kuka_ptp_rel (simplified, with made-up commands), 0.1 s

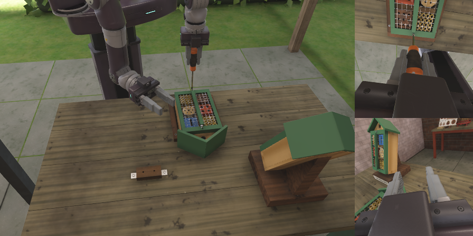R joints -15 41 81 61 0 -91 0, 505 -70 219, 96 26 -4, 26 -97 0, 46. L joints -11 17 38 110 0 15 -17, 356 133 234, 0 0 -100, -46 -89 0, 27. Torso joints 872. Base. Camera 1026 -342 763, -60 36 -71, 52 86 0

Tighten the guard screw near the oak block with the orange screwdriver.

L: PTP_REL {A1 0.16, A2 -0.18, A3 0.14, A4 0.18, A5 0.20, A6 -0.41, A7 -11.73}
L: GRIP(17.4)
